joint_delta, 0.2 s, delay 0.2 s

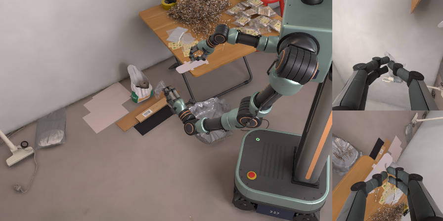R joints -4 6 105 1 -62 -2, 538 -280 647, 62 -6 -78, 78 9 61, 0, tips 0 -8 145, 12 6 145, -12 6 145. L joints 16 -8 39 132 -57 -155, 602 9 679, 74 -63 24, 26 -6 -96, 0, tips 0 9 146, 12 -3 144, -12 -3 143. Torso joints 575. Camera 146 1086 1853, 27 -61 -75, -95 -29 -10

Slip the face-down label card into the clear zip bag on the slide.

R587513421783423210500t500501500i500498499m500499499 L499500501499500501500t500498499i500501499m500501499
